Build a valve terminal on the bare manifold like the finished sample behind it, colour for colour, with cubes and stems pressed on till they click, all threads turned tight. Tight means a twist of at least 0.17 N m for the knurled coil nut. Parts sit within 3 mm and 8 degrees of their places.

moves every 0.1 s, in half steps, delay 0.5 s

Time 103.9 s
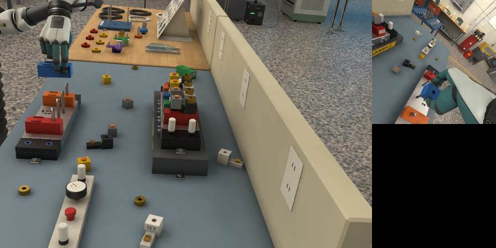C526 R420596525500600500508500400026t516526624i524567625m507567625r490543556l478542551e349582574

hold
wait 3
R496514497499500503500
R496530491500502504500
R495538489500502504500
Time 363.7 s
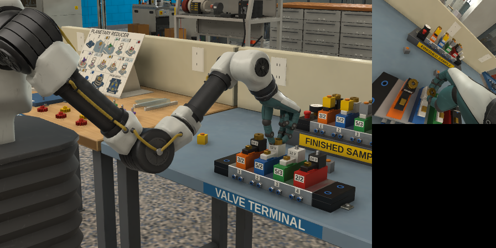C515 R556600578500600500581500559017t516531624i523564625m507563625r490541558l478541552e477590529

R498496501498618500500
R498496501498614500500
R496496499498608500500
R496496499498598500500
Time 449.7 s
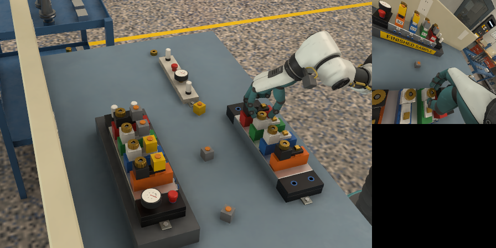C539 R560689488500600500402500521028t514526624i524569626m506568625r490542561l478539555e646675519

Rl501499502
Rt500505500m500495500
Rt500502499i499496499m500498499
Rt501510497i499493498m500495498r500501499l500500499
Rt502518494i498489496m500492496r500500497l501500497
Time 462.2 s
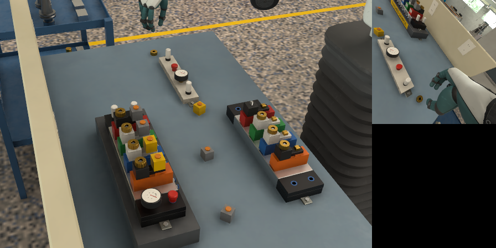C539 R485688602500600500435500424030t515524624i524569625m506570625r490540566l479539560e575661615

hold
R500512502t500496500i500505500m500504500
R499530506
R499544508
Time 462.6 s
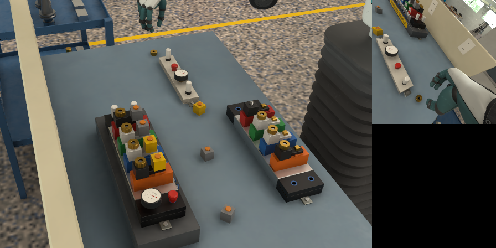C539 R484689603500600500435500424030t515524624i524569625m506570625r490540566l479539560e574660615

R500548510
R499540508
R499528506
R500512502
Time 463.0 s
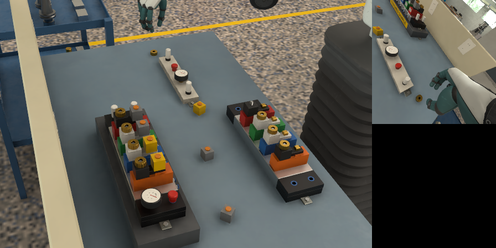C539 R484690603500600500435500424032t514523624i524570625m506571625r490540566l479539560e575660615

hold
R504496497
hold
R504496499500502500500
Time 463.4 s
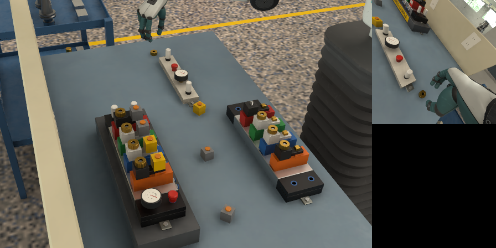C539 R483700605500600500435500424038t514520624i524574625m506574625r490540566l479539560e575662615

hold
hold
hold
hold
R504496497
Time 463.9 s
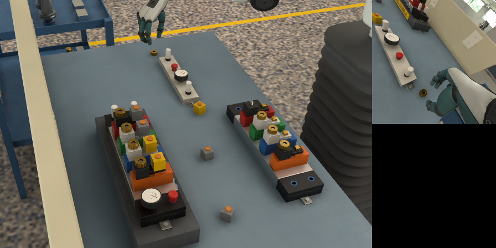C539 R483702606500600500435500424039t514520624i524574625m506574625r490540566l479539560e575662615

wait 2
R504520489
R505544481500498502500
R505554483
R503542493
R504524497
hold
R504496499
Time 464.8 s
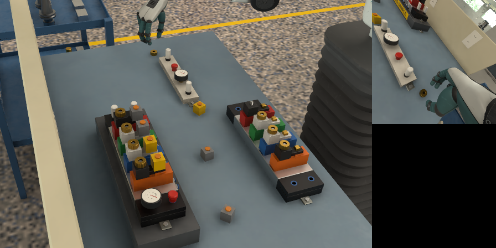C539 R483703605500600500434500425039t514520624i524574625m506574625r490540566l479539560e575662615

hold
hold
Rt501505500i500495500m500495500
hold
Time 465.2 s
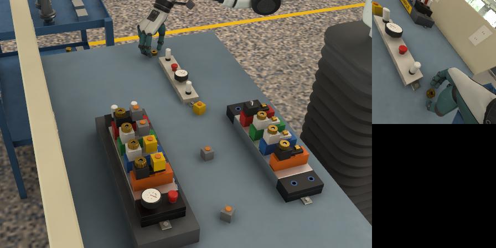C539 R483713603500600500435500424039t514520624i524574625m506574625r490540566l479539560e576664612

Ri500495500m500495500
Rt500503500i500495500m500495500
Rt500503500i500495500m500495500
Ri499495500m500495500
Rt500503500i499495500m500495500
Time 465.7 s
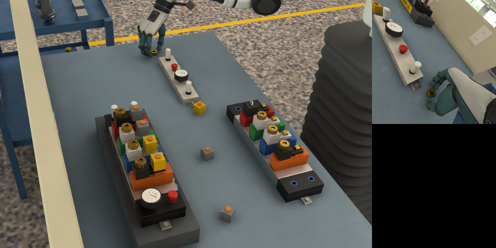C539 R483713603500600500435500424033t515523624i524571625m506571625r490540566l479539560e576664612

Rt500503500i500495500m500495500
Rt500499500i500499500m500499500
Rt500508498i499497498m500497498r500500499l500500499
Rt501517495i499493497m500494496r500500497l501500497
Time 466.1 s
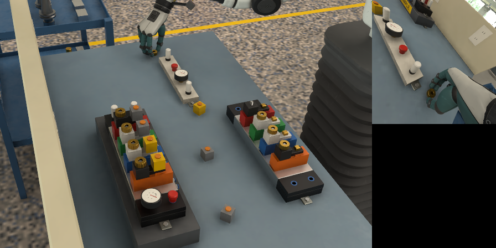C539 R483713603500600500435500424023t515527624i524565625m506565625r490540566l479539560e576664612

Rt502522494i499491497m499491496
Rt502520494r500500497l501501497
Ri498490497m499490496r500500497l501500497
Rt501518494i498489497r500500497l500500498
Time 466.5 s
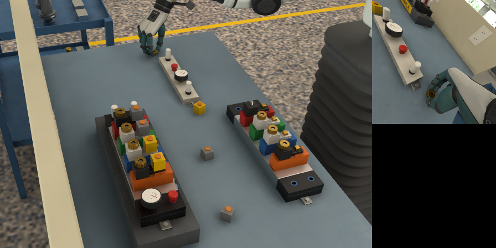C539 R483713603499600500435500424020t515526624i524562626m506562626r490540566l479539560e576664612

Rr500500497l500500498
hold
R504492497t501519494r500501497l500501498
R503474495
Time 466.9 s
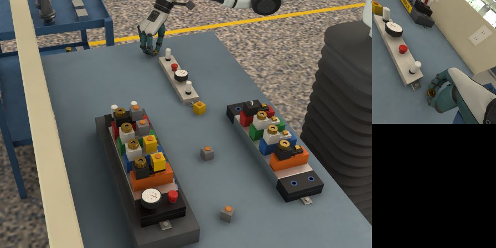C539 R483713603500600500435500424016t516530624i524562625m506562625r490540563l479539556e576664612

R506452491500498500500
R514434475500490500500r499501498l500501499
R522428455500482500500
R528432438500476500500
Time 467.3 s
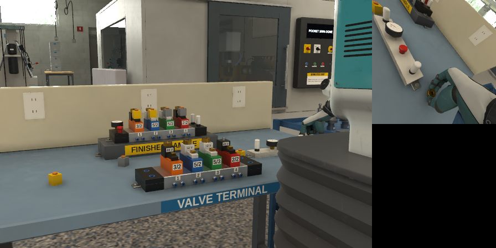C510 R625576578500600500420500560016t516530624i524561625m505561625r491540559l479539554e641527486

R429438461500472498500r500502499l500501499
R425440460500470500500
R425440460498470500500
R432444463498472500500
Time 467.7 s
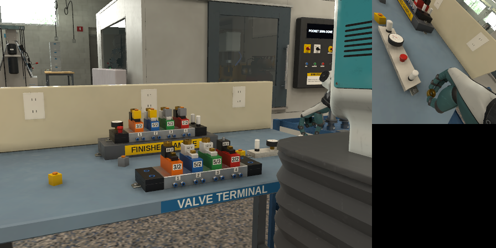C510 R622566577500600501417500556016t516530624i524561625m505561625r490542557l479541552e641527486

R434448465500472500500
R449458471500478500500
R463470478500484500500
R481482488
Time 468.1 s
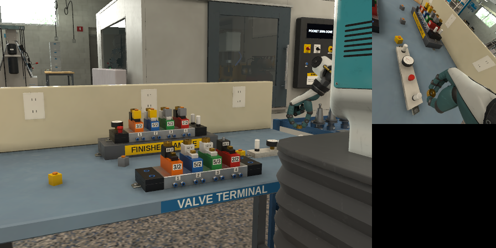C510 R607554569500600501408500539016t516530624i524561625m505561625r490543556l478542551e636528486

hold
hold
R500498496
hold
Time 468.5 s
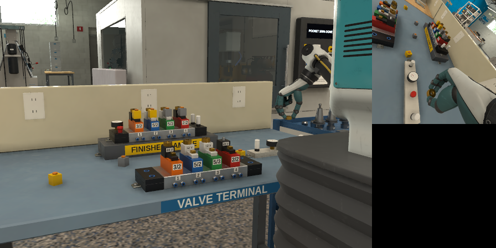C510 R595545563500600501402500522016t516530624i524561625m505561625r490543556l478542551e628527488

hold
hold
hold
B495504506
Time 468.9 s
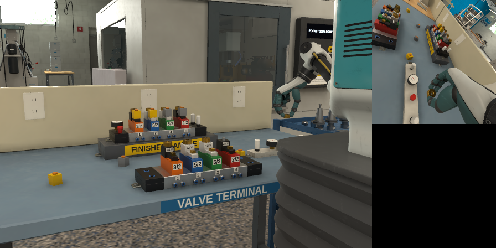C510 R594544563500600501402500520016t516530624i524561625m505561625r490543556l478542551e627526488

Rt500519493i498489496 B487512516
B477520528
B469527537
B462532544
B457535550
B455536552
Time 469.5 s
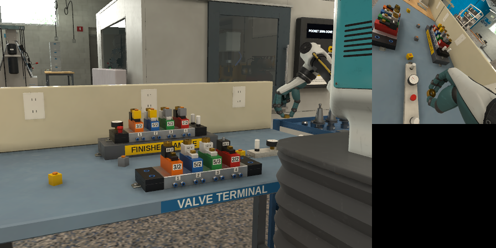C510 R593545562500600500402500520016t516530624i524561625m505561625r490543556l478542551e626526487

B456536552
B459534548
B464530543
Rt501519494m501491497 B471524535
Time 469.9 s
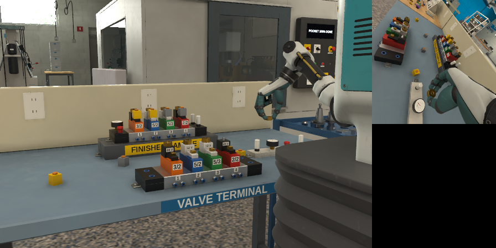C510 R574544548500600501401500511016t515530624i524561625m505561625r490543556l478542551e612527474

B480517525
B489510514
hold
hold
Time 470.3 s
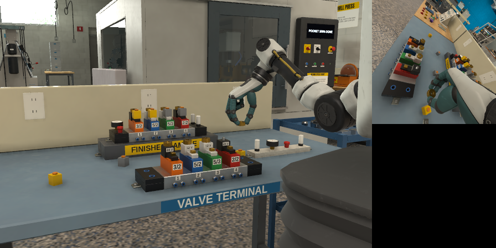C510 R542544516500600501400500494016t515530623i524561625m505561625r490543556l478542551e593526454

hold
hold
R499492490500500500500
hold
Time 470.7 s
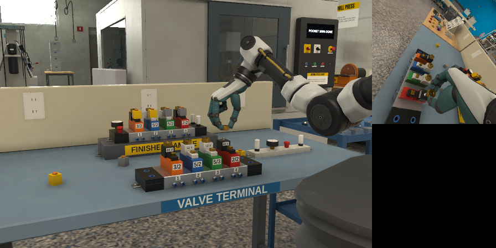C510 R529544500500600501401500486016t514530624i524561625m507562626r490543556l478542551e585526442

hold
Rt503519494m499490496
R500496500
hold
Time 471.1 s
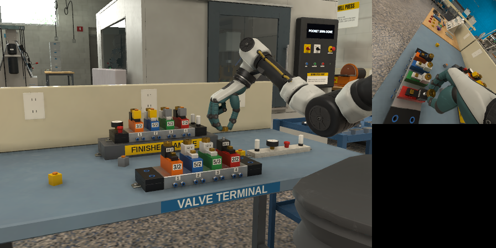C510 R529545502500600500401500486016t514530624i524561625m507562626r490543556l478542551e585526442

R500496496
hold
hold
hold
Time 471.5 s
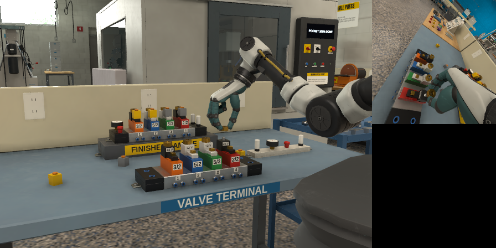C510 R529544501500600500401500486016t514530624i524561625m507562626r490543556l478542551e585526442

hold
R500508496
R497518494500498502500
R499522494
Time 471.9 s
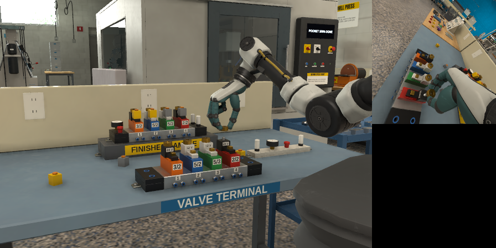C510 R529544501500600500401500486016t515529624i524561625m506561625r490543556l478542551e585526442

R500514496
R500512496
R500512496
R500508496
hold
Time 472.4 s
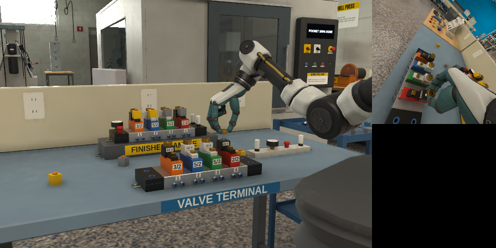C510 R528547500499600500401499485016t515529624i524561625m506561625r490543556l478542551e585527441

hold
R500498496500530500500t502525491i497487495m499489494
R500498496500558500500t503526490m499488494
R500496496502558500500
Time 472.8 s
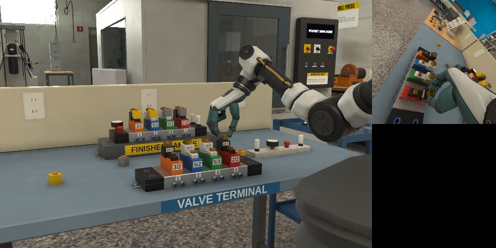C510 R529551500499600500401499485016t515529624i524560625m506561625r490543556l478542551e586529440

R500496498500544500500
R500496498500538500500
R500496498500536500500
R500496498500534500500
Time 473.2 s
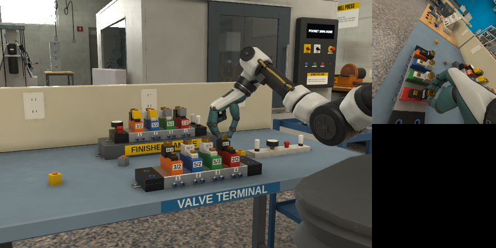C510 R529551500499600500400499498016t515529624i524560625m506561625r490543556l478542551e587530439

R500496498500534498500
R500496496502534498500
R500496496502534500500
R500496496500534500500
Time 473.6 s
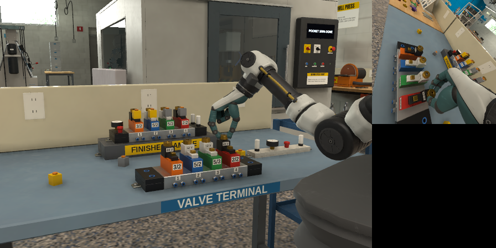C510 R529551500499600500405499531016t515530624i523560625m505561625r490543556l478542551e588537434

R500496496500534500500
R500496496500534500500
R500496498500538498500
R500498498500562498500
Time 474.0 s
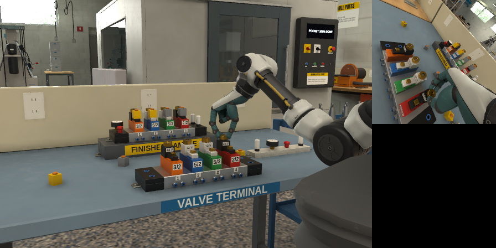C510 R529551500500600501415499553016t515530624i523561625m505561625r490543556l478542551e586540430

R500498496500586500500t502526491i498486495
R500498496500600500500
R500498496500604498500
R500498496500604498500
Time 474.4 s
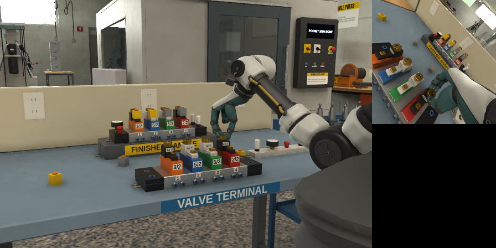C510 R529551500499600500431499572016t515530624i523561625m505561625r490543556l478542551e582542425

R500498496500604498500
R500498496500604498500
R500498496500602500500
R500498496500596500500
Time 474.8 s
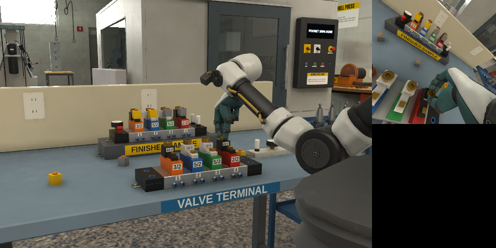C510 R529551500499600500485500599016t515530624i524561625m505561625r490543556l478542551e572542418

R500498496498586500500
R500498496498574500500
R500498496498560500500
R500498496498550500500
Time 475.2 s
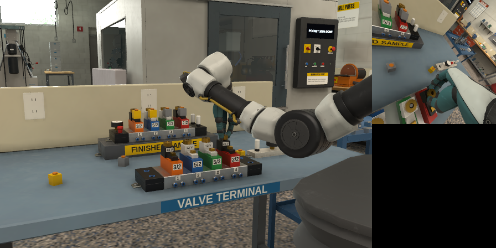C510 R529551500500600500556500583016t515530624i524561625m505561625r490543556l478542551e560533418

R500498496498534500500
R500498496498516502500
R500498496498504502500
hold
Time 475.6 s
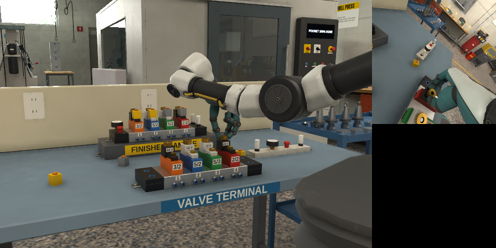C510 R529551501500600501592500539016t515530624i524561625m505562625r490543556l478542551e553516426

hold
R500498496498494500500t502518494i498489496m500490496
R500498496498486500500t500505499i499497499m500497499
R500498496500470502500t500499500i500501500m500501500
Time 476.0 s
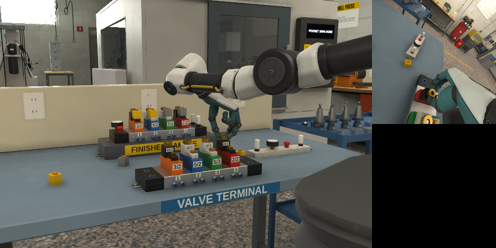C510 R529551501500600501598500519016t514531624i524561625m505562625r490543556l478542551e551503430

R500498496500454502500t500497500i500503500m500503500
R499498494498444500500t500495500i500506500m500505500
R500498496498438500500t500495500i500506500m501506500r500499502l500499501
R502498496500422500500t500497500r500498506l501498505
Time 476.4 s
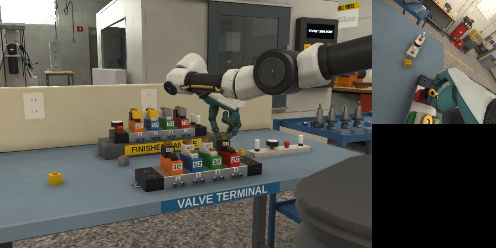C510 R529551501501600500598499521016t515530624i524561625m505562625r490543556l478542551e551503430

R502498496500406500500t500499500i500501500m501501500r500498504l500498504
R504498496500396500500r500498506l501499506
R502496498502392500500r500499505
R502496498502392500500l501499504
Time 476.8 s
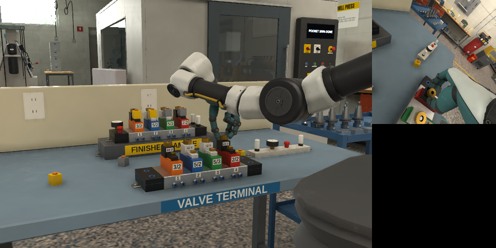C510 R528551500500600500586500552026t515526624i524567626m505567626r490543556l478542551e554518425

R502496496502390500500r500500502l500500502
R502496496500392500500l500500501
R500496498500390500500r500500501
R500496498500390500500
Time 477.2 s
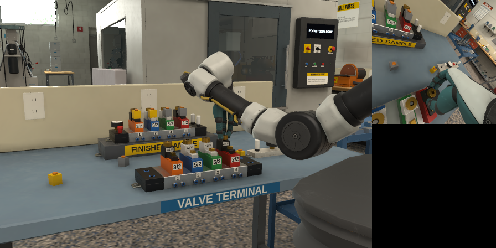C510 R529551500500600499535501594030t515524624i524569626m506569625r490540563l479539557e561534418

R500496498500388500500
R502496498498390500500
R502496498498392500500
R502496498498392500500
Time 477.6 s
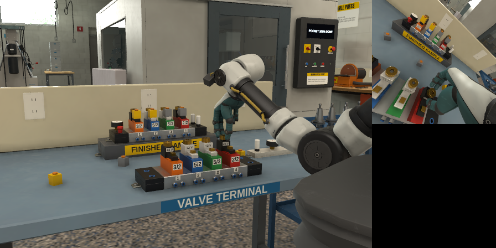C510 R529551500500600500459500591030t515524624i524569626m506569625r490540566l479539560e573543419

R500494498498394502500
R500494498498406502500
R500494500498420500500
R500496498500430500500
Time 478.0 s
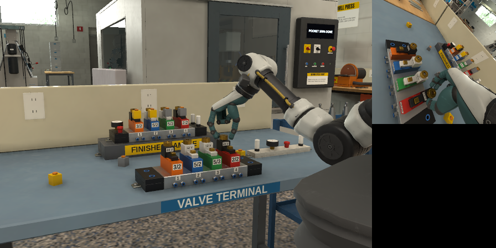C510 R529551500501600501406501535030t515524624i524569626m506569625r490540566l479539560e586540431

R500494496500448500500
R502496496500466500500
R502496496502478500500
R502496496502480500500
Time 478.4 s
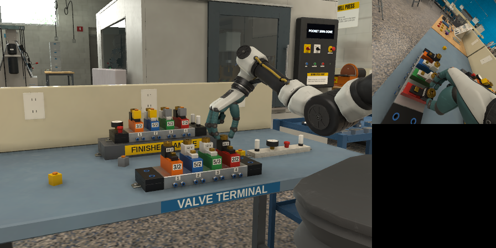C510 R529551501500600500406500466030t515524624i524569626m506569625r490540566l479539560e584525442

R502496496500480500500
R500494496500482500500
R501494494502486500500e479418510
R501494492502492500500
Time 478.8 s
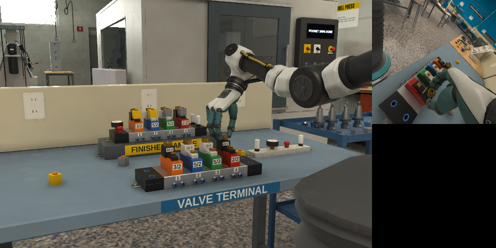C510 R529551501500600499423500436030t515524624i524569626m506569625r490540566l479539560e576510446

hold
hold
hold
hold
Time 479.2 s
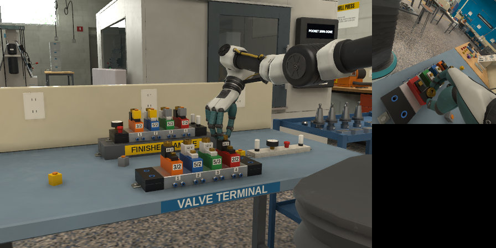C510 R529551501500600500432500427030t515524624i524569626m506569625r490540566l479539560e572499448

hold
Rt500504501i500494500m500495500
Re504522500
R503496492t500505500i500494500m500494500
Rt501502499i500498499m500499499
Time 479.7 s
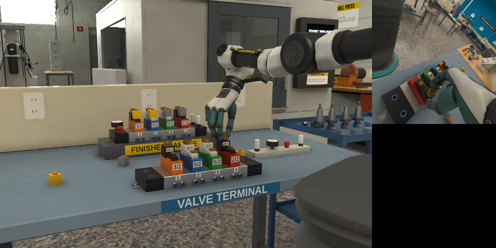C510 R529551501500600500434500425030t515524624i524569626m506569625r490540566l479539560e570492449

Rt501506498i500497499m500498499r500500499l500500499
Rt501509497i499495498m500496498r500500497l500500497
R501496494500504500500l501500497
R501496494500514500500t501508498i499494498m499495498r500500497
R501496494500522500500r500500497l501501498
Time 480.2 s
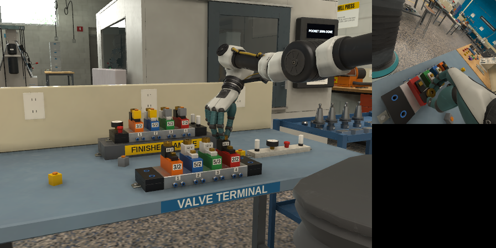C510 R529551500500600500434500425020t515528625i524564626m506563626r490540566l479539560e571497448

R501496494500526500500t501509498i499495499r500500497l501500498
R501494494500526500500r500500497l500500498
R501496494500526500500t502510498i499495499r500500497l500500498
R502496496500530500500m500495498l500500498
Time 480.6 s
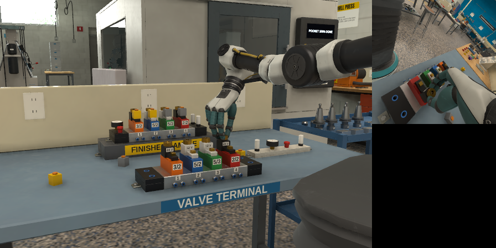C510 R529551501500600500432500427018t515530624i524563625m507563625r490540563l479539557e572499448

R502496496500548500500t503511497i499494498r500501498l500501498
R501496494500566500500t503512497m500494498
R501496494500582500500t503513497i499493498r499501499l500501499
R501496494500596500500r499501499l500501499
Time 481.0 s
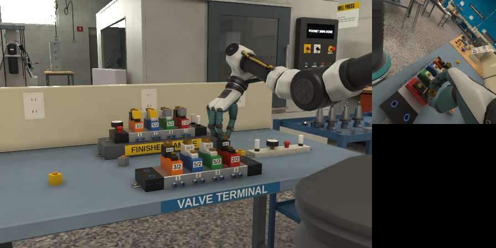C510 R529551500500600500420500440018t514530624i524562625m506563625r490540560l479540554e577512446

R499496494500608500500m500493497
R499496494500612500500r500501499
R499496494500612500500
R497496494502614500500
